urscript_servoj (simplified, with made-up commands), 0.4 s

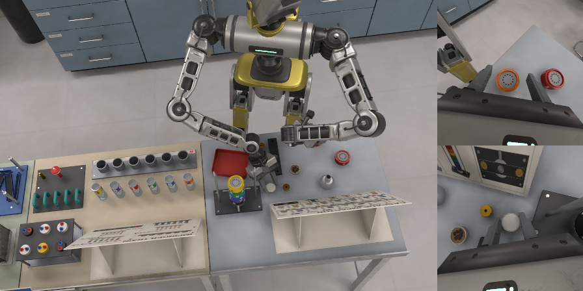R joints 67 14 -108 93 -147 46 59, 429 75 22, 39 42 -82, 73 -69 0, 39. L joints 76 32 -123 116 93 -92 43, 188 219 60, -52 49 -70, 69 72 0, 74. Torso joints 453. Base. Camera 1116 150 1625, -45 -17 -88, -21 97 -8
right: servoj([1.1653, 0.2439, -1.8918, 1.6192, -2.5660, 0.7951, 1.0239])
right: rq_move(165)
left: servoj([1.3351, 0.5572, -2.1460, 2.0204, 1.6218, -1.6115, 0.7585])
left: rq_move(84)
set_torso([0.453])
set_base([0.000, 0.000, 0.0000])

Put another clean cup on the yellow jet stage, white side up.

right: servoj([1.2280, 0.3032, -1.8781, 1.7361, -2.5389, 0.8600, 1.0630])
right: rq_move(188)
left: servoj([1.3352, 0.5565, -2.1460, 2.0208, 1.6221, -1.6118, 0.7597])
set_base([0.000, 0.000, -0.0004])
